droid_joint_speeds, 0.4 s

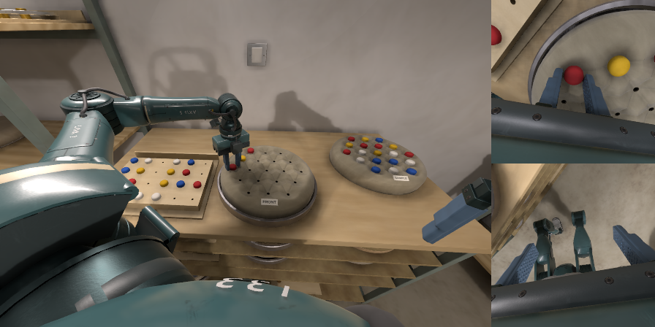R joints 119 44 -87 122 -60 98 -100, 323 -141 272, 0 0 -100, 0 -100 0, 110. L joints 97 69 -101 106 -88 86 -77, 428 352 93, -1 0 -100, 92 -39 -1, 31. Torso joints 355. Base. Head 36 40. Camera 98 51 473, 62 45 -64, 59 -80 0

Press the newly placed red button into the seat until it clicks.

[0.00, 0.00, 0.00, 0.00, 0.00, 0.00, 0.00, 0.00, 0.03, 0.00, 0.03, 0.00, 0.02, 0.05, 0.00, 0.72, 0.000, 0.000, 0.000, 0.000, 0.00, 0.00]
